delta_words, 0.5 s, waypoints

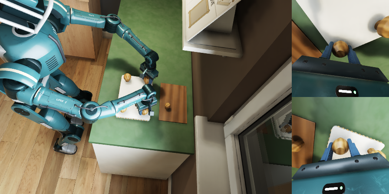R 113 1118 585, 0 100 -1, -88 0 -47, 44. L 130 1118 805, -1 100 -1, -70 0 71, 44. Base. Camera 1165, 9 85 52, 99 -11 0

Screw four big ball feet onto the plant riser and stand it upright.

R away 1 tipaway 1 cw 60 tipright 1 close 10 L right 1 cw 60 tipright 1 close 10 B500500500
